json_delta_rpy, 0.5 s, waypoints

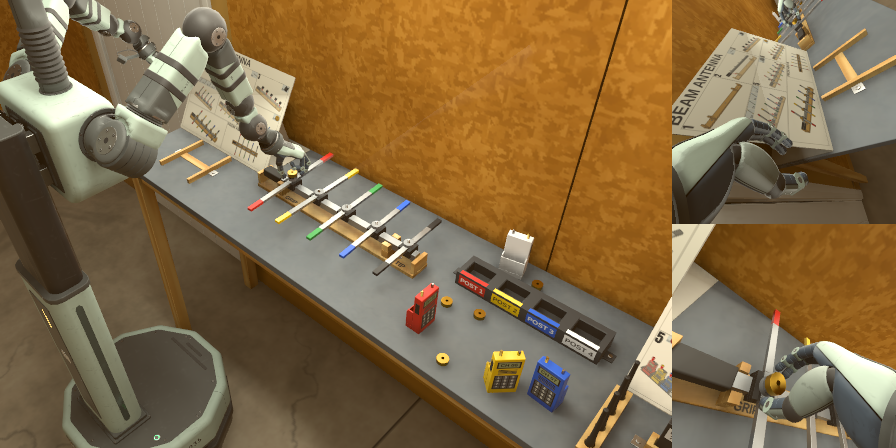R 498 -239 91, 0 1 -100, 92 -39 0, 36, tips 13 14 105, 20 63 105, 5 64 105, -8 34 55. L 519 363 130, 0 0 -100, -50 86 0, 35, tips 13 -16 104, 20 -63 105, 6 -64 106, -8 -34 56. Base. Camera -375 -1242 1031, 55 53 -65, 68 -73 -2

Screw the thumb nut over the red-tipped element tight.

{"right": {"position": {"x": 2.6, "y": -0.6, "z": 1.0}, "rotation": {"roll": -0.2, "pitch": -0.6, "yaw": 54.0}, "thumb": {"thumb_x": -0.6, "thumb_y": -0.1, "thumb_z": 0.0}, "index": {"index_x": 0.0, "index_y": -0.2, "index_z": 0.0}, "middle": {"middle_x": 0.0, "middle_y": -0.7, "middle_z": -0.1}, "ring": {"ring_x": -0.6, "ring_y": 0.3, "ring_z": -0.5}}, "left": {"position": {"x": 0.2, "y": 0.4, "z": -0.3}, "rotation": {"roll": 0.1, "pitch": 0.0, "yaw": 0.0}, "grip": 0.43, "thumb": {"thumb_x": 0.2, "thumb_y": -0.6, "thumb_z": 0.2}, "index": {"index_x": 0.0, "index_y": 0.3, "index_z": 0.5}, "middle": {"middle_x": 0.0, "middle_y": -0.1, "middle_z": 0.0}, "ring": {"ring_x": 0.0, "ring_y": 0.0, "ring_z": -0.3}}, "base": {"forward": 0.0, "left": 0.5, "turn_left": 0.0}}
